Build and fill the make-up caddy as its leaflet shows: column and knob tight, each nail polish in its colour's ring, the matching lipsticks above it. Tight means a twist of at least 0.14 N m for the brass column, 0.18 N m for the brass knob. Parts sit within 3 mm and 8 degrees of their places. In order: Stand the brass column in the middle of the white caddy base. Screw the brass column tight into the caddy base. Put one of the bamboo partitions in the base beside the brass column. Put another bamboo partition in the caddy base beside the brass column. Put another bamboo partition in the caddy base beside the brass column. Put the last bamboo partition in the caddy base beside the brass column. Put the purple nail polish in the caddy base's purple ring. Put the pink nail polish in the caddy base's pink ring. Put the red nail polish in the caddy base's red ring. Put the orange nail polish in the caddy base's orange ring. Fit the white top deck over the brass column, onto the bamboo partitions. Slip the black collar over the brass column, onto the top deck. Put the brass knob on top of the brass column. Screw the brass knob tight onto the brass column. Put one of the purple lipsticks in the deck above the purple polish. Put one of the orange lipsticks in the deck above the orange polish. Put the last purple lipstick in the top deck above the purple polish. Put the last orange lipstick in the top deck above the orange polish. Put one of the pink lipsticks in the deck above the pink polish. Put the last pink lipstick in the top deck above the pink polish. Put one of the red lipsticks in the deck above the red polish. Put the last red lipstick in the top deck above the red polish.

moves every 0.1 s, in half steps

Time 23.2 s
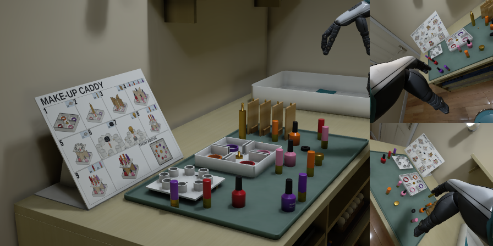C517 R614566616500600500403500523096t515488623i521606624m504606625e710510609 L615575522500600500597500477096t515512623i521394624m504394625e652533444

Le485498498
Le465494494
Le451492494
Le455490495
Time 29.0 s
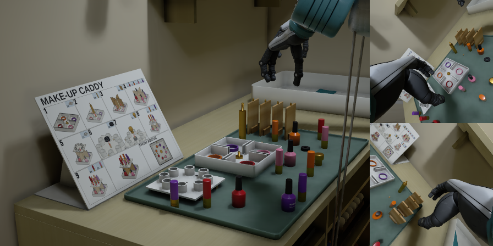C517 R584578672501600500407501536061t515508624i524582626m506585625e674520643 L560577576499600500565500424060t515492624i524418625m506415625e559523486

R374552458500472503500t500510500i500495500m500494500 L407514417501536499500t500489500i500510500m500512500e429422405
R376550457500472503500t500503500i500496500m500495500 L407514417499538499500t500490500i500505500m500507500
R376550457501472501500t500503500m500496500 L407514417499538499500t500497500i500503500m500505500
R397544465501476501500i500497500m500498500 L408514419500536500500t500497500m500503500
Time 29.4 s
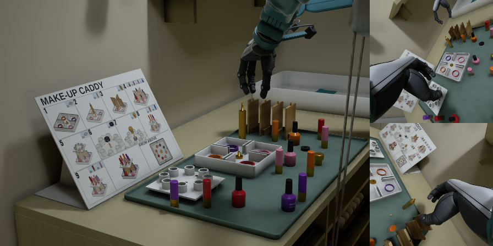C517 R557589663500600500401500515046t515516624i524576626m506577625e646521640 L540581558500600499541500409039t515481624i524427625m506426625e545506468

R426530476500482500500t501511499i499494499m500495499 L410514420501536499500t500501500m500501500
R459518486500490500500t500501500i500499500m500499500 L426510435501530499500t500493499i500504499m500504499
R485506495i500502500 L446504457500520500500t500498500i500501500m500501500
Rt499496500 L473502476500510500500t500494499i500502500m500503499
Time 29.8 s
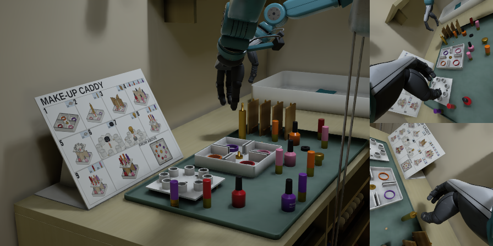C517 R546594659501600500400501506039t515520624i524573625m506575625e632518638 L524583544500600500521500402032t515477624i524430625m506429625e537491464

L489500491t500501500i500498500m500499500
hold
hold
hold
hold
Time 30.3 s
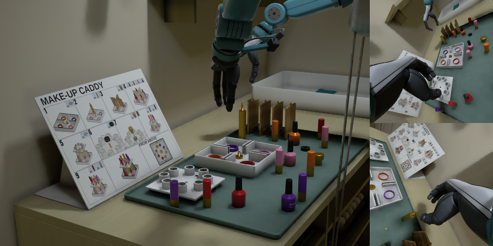C517 R546594659500600500400500506042t515518624i524575625m506575625e632518638 L522583543500600500520500402034t515478624i524428625m506428625e536490464

hold
Re506510500 Le496500498
Re510518502 Le494502497
Re513522505 Le497506494
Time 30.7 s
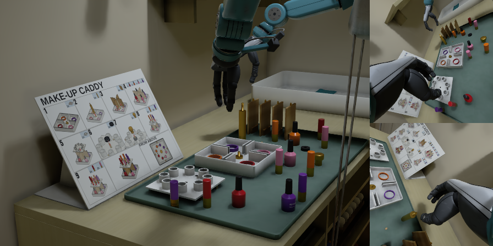C517 R546594659500600500400500506042t515518624i524575625m506575625e633520638 L523583543500600500520500402034t515478624i524428625m506428625e536490464

Re512522508 L499498499e499508490
Re514526509 Le499510490
Re514528509 Le499512490
Re514532509 Le499514490
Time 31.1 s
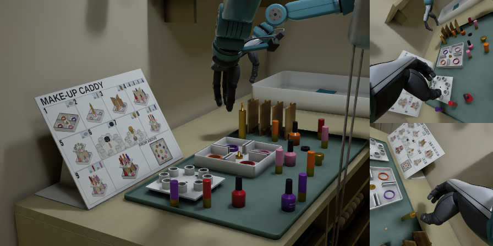C517 R546594659500600500400500506042t515518624i524575625m506575625e636525639 L522583543500600500520500402034t515478624i524428625m506428625e536492461

R500498500e514534509 Le499514487
Re512536510 Le499516487
Re511536512 L500498500e499518487
Re511538512 Le501520486
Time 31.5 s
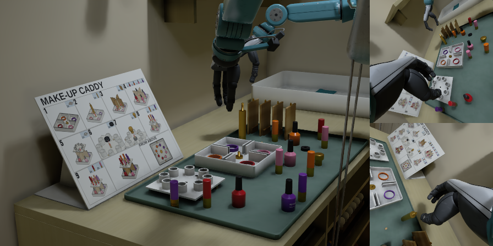C517 R546594659500600500400500506042t515518624i524575625m506575625e639533642 L523583543500600500520500402035t515478624i524428625m506428625e536496459

Re508538512 Le502522487
Re508538512 Le502522487
Re507536513 Le500522489
Re505536512 Le500522489
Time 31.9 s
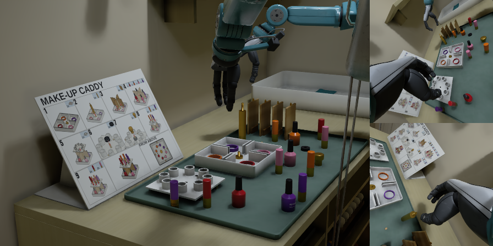C517 R546593659500600500400500506042t515518624i524575625m506575625e640541644 L523582543500600500520500402035t515478624i524428625m506428625e536501456

Re502536511 Le502522490
Re502536511 Le503524489
Re501536513 Le503526489
Re501536513 Le503526489
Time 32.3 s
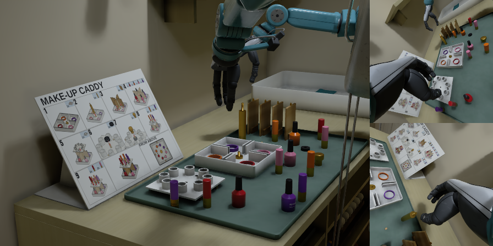C517 R546593659500600500400500506042t515518624i524575625m506575625e641549647 L523583543500600500520500402035t515478624i524428625m506428625e537506453

Re500536511 Le503526492
Re498534513 Le503526492
Re498534513 Le503528492
Re497530511 L500502500e502526493
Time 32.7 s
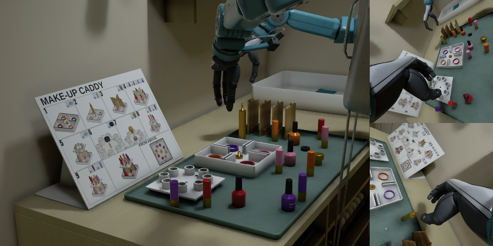C517 R546593659500600500400500506042t515518624i524575625m506575625e640557650 L523583543500600500520500402035t515478624i524428625m506428625e537511451

Re497524508 Le502520496
R500502500e498520507 Le502518496
Re498518507 L500502500e502516496
Re497516506 Le500514497
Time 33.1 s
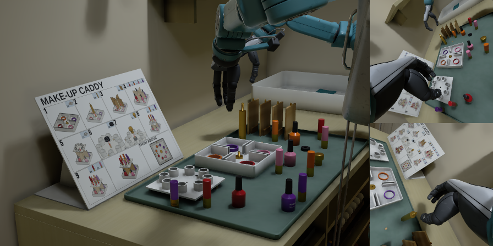C517 R546594659500600500400500506042t515518624i524575625m506575625e640561651 L523583543500600500520500402035t515478624i524428625m506428625e538516450

hold
Re499508501 Le500508500
hold
hold
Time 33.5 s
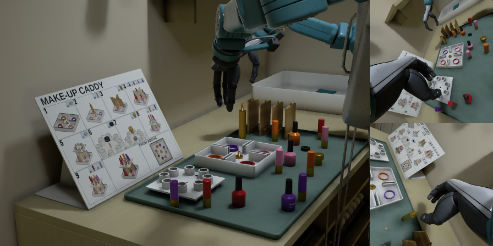C517 R546594659500600500400500506042t515518624i524575625m506575625e639563652 L523583543500600500520500402035t515478624i524428625m506428625e538517450

hold
hold
R500518500
R499536501
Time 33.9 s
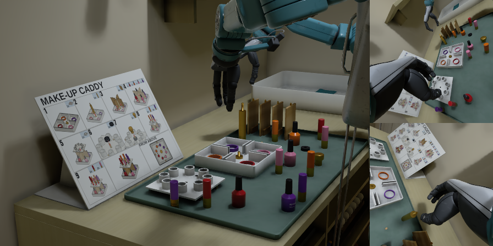C517 R546596659500600500400500506042t515518624i524575625m506575625e639564652 L523583543500600500520500402035t515478624i524428625m506428625e538517450

R499556501499500501500
R499568501
R500558500
R500534500
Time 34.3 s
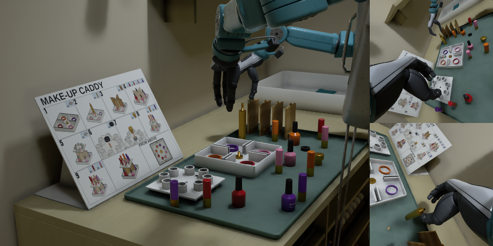C517 R546608659500600499400500506042t515518624i524575625m506575625e641567649 L523583543500600500520500402035t515478624i524428625m506428625e538517450

R500514500
hold
hold
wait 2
R501520501t500505500i500495500m500495500
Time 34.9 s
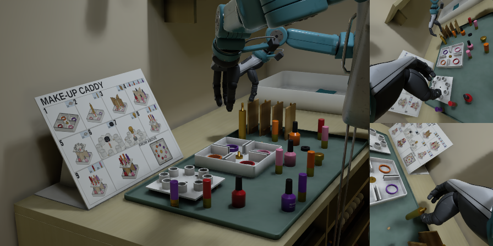C517 R546609659500600499400500506042t515518624i524575625m506575625e641567648 L523583543500600500520500402035t515478624i524428625m506428625e538517450

R503542503
R501554501t500505500i500495500m500495500
R500552500501500501500t500504500i500495500m500495500
R500540500t500503500i500495500m500495500
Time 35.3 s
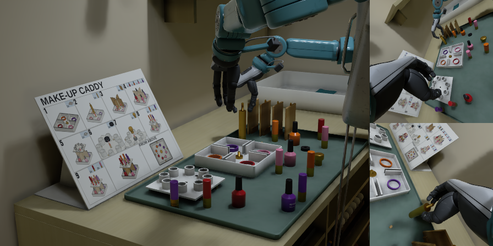C517 R546619660499600500400499506031t515523624i524570625m506569625e641569646 L523583543500600500520500402035t515478624i524428625m506428625e538517450

R500524500t500503500i500495500m500495500
Rt500504500i500495500m500495500
Ri500495500m500495500
Rt500504500i500494500m500495500
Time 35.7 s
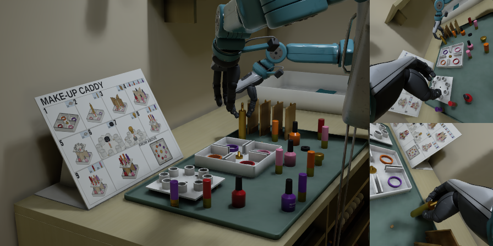C517 R546622660499600500400499506022t515527624i524564626m506564625e641569645 L523583543500600500520500402035t515478624i524428625m506428625e538517450

Rt500504500i500494500m500495500
Rt500499500i500499500m500497500
Rt500506499i499497499m500498499
Rt501513496i499495497m500496497
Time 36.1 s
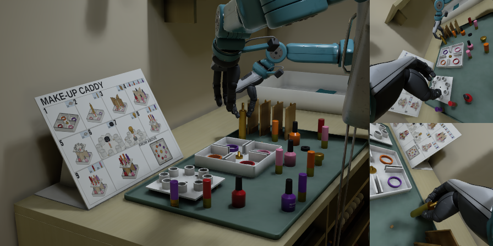C517 R546622660499600500400499506019t515526625i524561626m506560626e641569645 L523583543500600500520500402035t515478624i524428625m506428625e538517450

Rt502518495i499493497m500494496
Ri499493497
R500500500i498491498m500492497
R500498500
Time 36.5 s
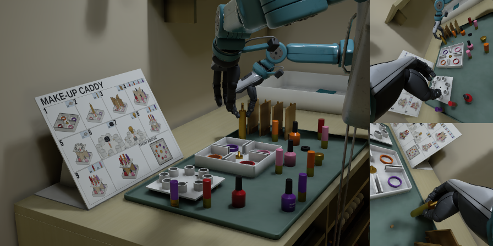C517 R546622660499600500400499506016t515529624i524561625m506560625e641569645 L523583543500600500520500402035t515478624i524428625m506428625e538517450

R500486500
R500472497500498500500
R496452484500484500500
R493440466500466500500
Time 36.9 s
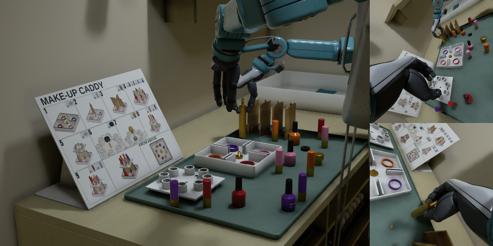C517 R546616658499600500400499502016t515529624i524560626m506560625e641568647 L523583543500600500520500402035t515478624i524428625m506428625e538517450

R489452444501444499500
R486472429501426499500
R485484422499418499500
R485490419497416500500
